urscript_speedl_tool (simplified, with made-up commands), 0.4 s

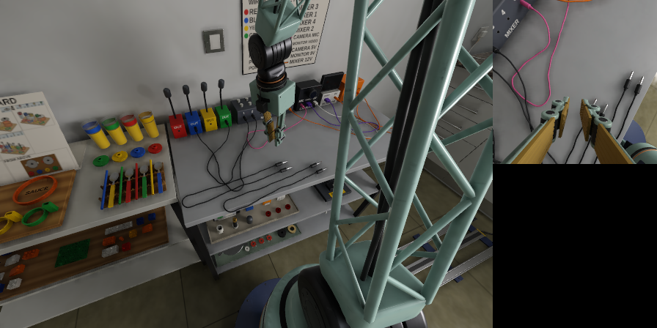R 112 502 600, 15 98 11, 70 -3 -72, 25. Base. Head -22 47. Camera 607, 0 74 68, 100 0 0

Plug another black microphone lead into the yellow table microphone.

speedl(in_tool([-0.026, 0.110, 0.000, -0.14, 0.02, 0.59]), a=5)
rq_move(218)
set_base([0.000, 0.000, 0.000])
set_head([0.00, 0.00])
